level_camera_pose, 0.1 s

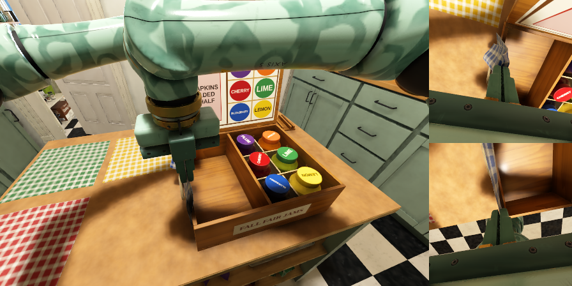R -52 231 201, 0 100 1, 96 0 27, 2. L -97 233 366, -1 100 0, 96 1 27, 2. Base. Head 0 38. Camera 435, 0 62 79, 100 0 0
R487558300500600501596500527002 L476558342499600500596501527002 B500500500 E500500

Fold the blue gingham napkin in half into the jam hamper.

R491560302500600501596500527000 L480561343499600501596501527000 E501500
